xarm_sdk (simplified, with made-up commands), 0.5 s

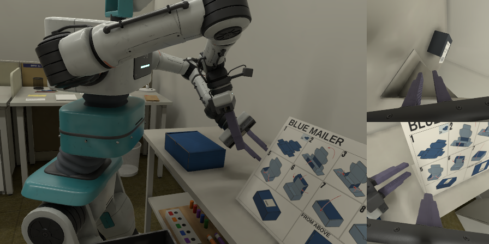R 439 12 178, 42 -5 -91, -12 -99 0, 0. L 543 91 114, 71 -53 -46, 61 14 78, 26. Base. Camera 332 -774 447, -8 96 -27, 99 10 8
right.set_servo_cartesian([438.7, 11.9, 178.0, 179.8, -25.1, -6.5])
right.set_gripper_position(0)
left.set_servo_cartesian([542.9, 90.9, 113.8, 120.4, 25.1, 67.4])
left.set_gripper_position(173)
base.move(0.0, 0.0, 0.0)

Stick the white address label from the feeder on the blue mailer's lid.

left.set_servo_cartesian([620.8, 51.2, 105.7, 104.0, 11.3, 54.5])
base.move(-0.3, 0.0, 0.0)
